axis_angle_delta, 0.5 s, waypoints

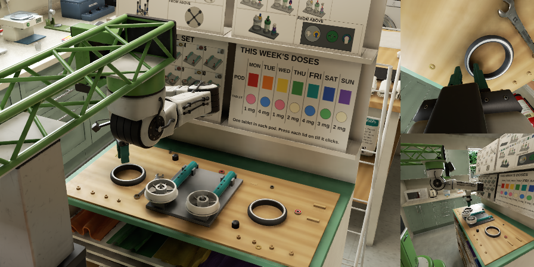R 702 311 62, 0 0 -100, -65 -76 0, 29. Base. Camera -693 -661 1059, 80 38 -47, 43 -90 1

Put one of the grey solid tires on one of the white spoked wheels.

position: -0.1 0.0 -2.3; rotation: 0.59 -0.81 0.03 0.3
base: 0.0 0.0 0.0
